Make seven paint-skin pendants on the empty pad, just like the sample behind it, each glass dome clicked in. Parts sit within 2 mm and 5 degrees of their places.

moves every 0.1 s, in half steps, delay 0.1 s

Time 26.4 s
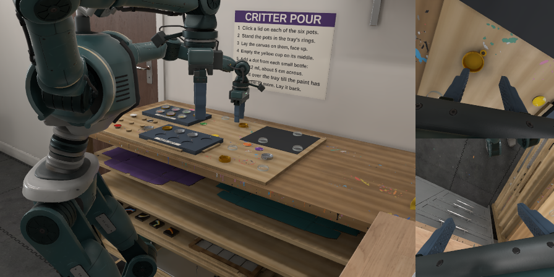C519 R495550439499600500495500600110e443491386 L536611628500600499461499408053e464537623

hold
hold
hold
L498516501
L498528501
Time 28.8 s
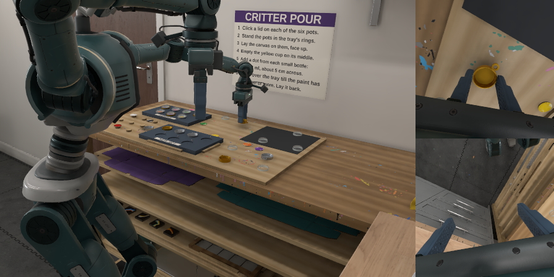C519 R495550439499600500495500600110e443491386 L537612628500600500465500406040e465538622

L439492414498416501500e458480523
L436492413499412503500
L434484413499412503500
L436476413498412501500
L436484413500412500500
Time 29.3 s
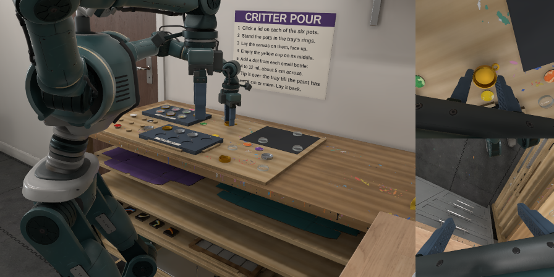C519 R495550439499600500495500600110e443491386 L522608606500600500539500408040e453534629

L436498413499412503500
L436506413499412503500e498496501
L440508415499416503500e509494496
L452510432500432500500e513496494
L466510454500452500500
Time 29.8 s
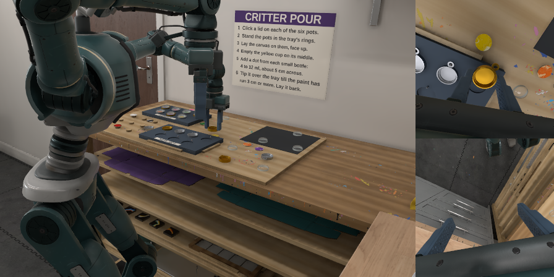C519 R495549439499600500495500600110e443491386 L505607582500600500593500463040e450533630

L483506477498474501500
L495502494498490501500
hold
hold
hold
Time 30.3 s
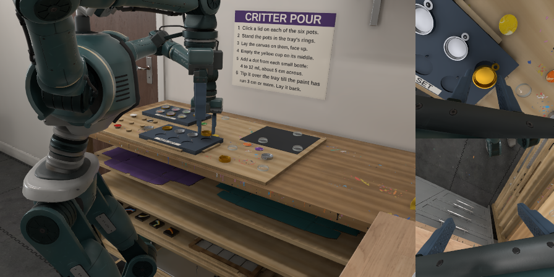C519 R495550439499600500495500600110e443490386 L501608576500600500599500486040e451533629

hold
L500512500
L502524499
L500526500
L500520500
L500514500
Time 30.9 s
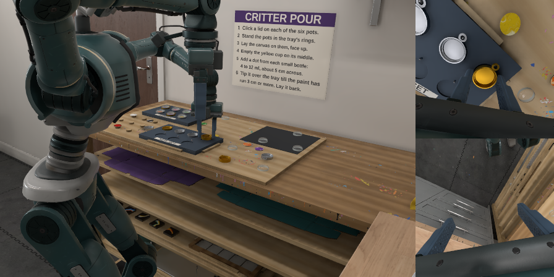C519 R495550439499600500495500600110e443490386 L501613576500600500599500486040e453534629

L500508500
L500504500
L500502500500500500510
L500502500500500500507
hold
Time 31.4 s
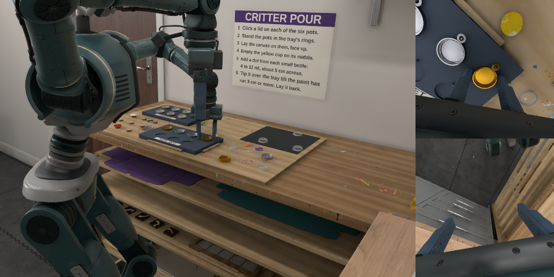C519 R495549439499600500495500600110e443490386 L501615576500600500599500486049e453535629

hold
hold
hold
L500486500
L504472498500500500506
L518464487
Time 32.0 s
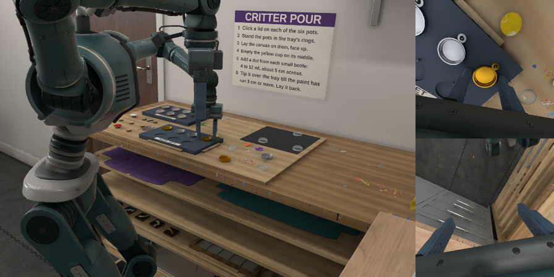C519 R495550439499600500495500600110e443490386 L501613576500600500599500486047e453534629

L539466474
L567476459
L587488445500502500500e586482443
L597506438e595490428
L599518437500502500500e590502422
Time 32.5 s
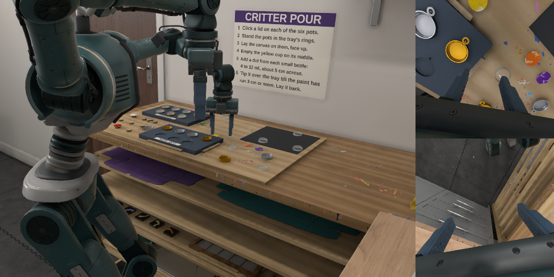C519 R495550439499600500495500600110e443491386 L517607566500600500599500485053e466531621

L599518437
L599510437
L599508437499502498500
L595510439
L577512452
